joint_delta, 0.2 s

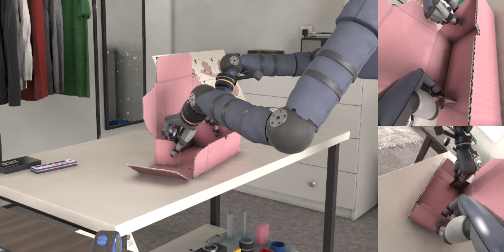R joints 48 32 -57 82 84 -66 -51, 536 -89 57, -1 3 -100, 10 99 2, 0, tips 15 42 123, 16 63 125, 7 44 64, -9 40 59, -21 41 53. L joints 25 32 -39 97 38 -46 -22, 580 133 38, 36 6 -93, -57 80 -18, 0, tips 10 -43 121, 17 -53 123, 6 -45 62, -10 -43 56, -22 -42 51. Torso joints 720. Base. Camera -44 1423 413, 40 -89 -21, -91 -41 0

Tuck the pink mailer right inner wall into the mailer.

R500499500498501499498501t500499500i500497499m500501500r499502499l500501499 L519496494485523473497500t509474487i506527484m500500502r500500500l500500500 B500500500
